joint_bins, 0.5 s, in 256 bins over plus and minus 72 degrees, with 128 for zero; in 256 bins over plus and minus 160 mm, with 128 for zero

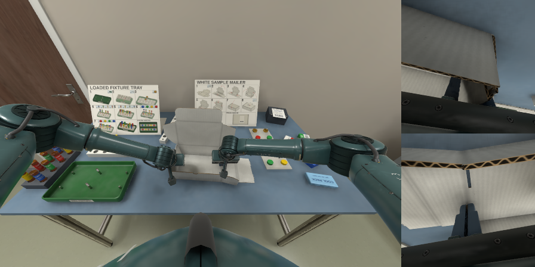R joints 74 28 -101 91 -125 65 -107, 521 -103 21, 34 1 -94, -2 100 0, 2. L joints 90 27 -127 101 -139 52 -79, 521 121 32, 54 -3 -84, 2 100 -2, 24. Torso joints 480. Base. Head 0 40. Camera 114 0 558, 76 0 -65, 0 -100 0

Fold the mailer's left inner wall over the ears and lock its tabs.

128 128 128 128 128 128 128 3 128 128 128 128 129 128 127 20 128 128 128 128 128 128
